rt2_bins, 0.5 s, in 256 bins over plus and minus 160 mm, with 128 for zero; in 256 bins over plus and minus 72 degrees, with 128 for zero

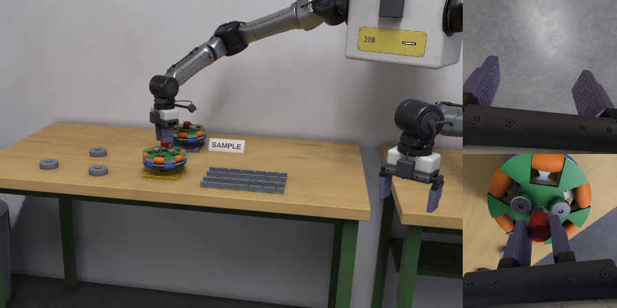R 418 -613 128, 0 0 -100, 19 98 0, 27. L 563 289 210, 0 0 -100, 0 100 0, 94. Base. Camera 1630 685 645, -73 -61 -31, -64 76 2

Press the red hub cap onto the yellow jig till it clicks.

0 128 128 120 128 128 128 228 128 128 128 128 128 128 0 128 128 128
